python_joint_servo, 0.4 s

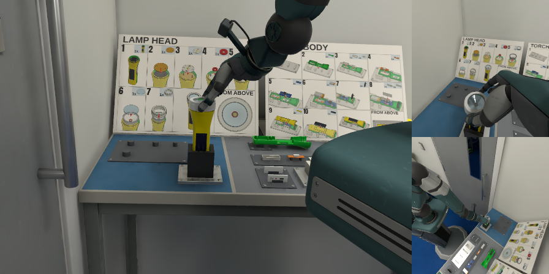R joints -9 19 140 -30 52, 531 107 174, 31 53 -79, 86 -51 0, 36, tips 15 11 125, 15 80 126, 6 45 63. Torso joints 707. Camera -135 470 372, 82 -45 -34, -47 -88 4
arm.servo_j([-0.150, 0.337, 2.447, -0.528, 0.906])
arm.gripper.move(0.036)
arm.move_thumb(0.015, 0.011, 0.125)
arm.move_index(0.015, 0.080, 0.126)
arm.move_middle(0.006, 0.045, 0.063)
torso.move(0.707)

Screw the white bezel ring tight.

arm.servo_j([-0.176, 0.302, 2.275, -0.120, 0.336])
arm.gripper.move(0.041)
arm.move_thumb(0.015, 0.009, 0.124)
arm.move_index(0.015, 0.086, 0.126)
arm.move_middle(0.006, 0.043, 0.071)
